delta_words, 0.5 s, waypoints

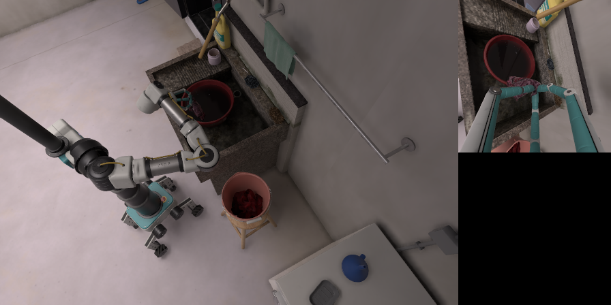R -303 1136 848, 43 71 56, 90 -35 -24, 2, tips 0 -7 198, 6 5 200, -6 5 198. Base. Camera 2230, -8 90 42, 100 9 0

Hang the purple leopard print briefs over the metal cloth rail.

R near 1 open 68t500538480i452471466m546472468 B431366515
